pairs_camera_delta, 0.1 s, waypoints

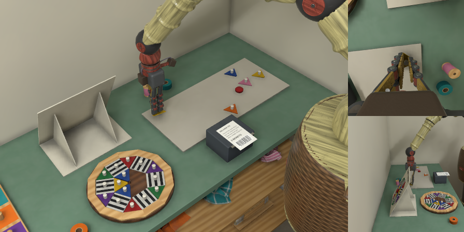R -68 -34 1524, 5 73 68, -55 -55 63, 11. Camera 1066, -5 -73 -68

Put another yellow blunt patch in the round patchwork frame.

position x=+0 y=+3 z=-33 rotation rx=+0.4 ry=+6.2 rz=+5.7 grip=-4
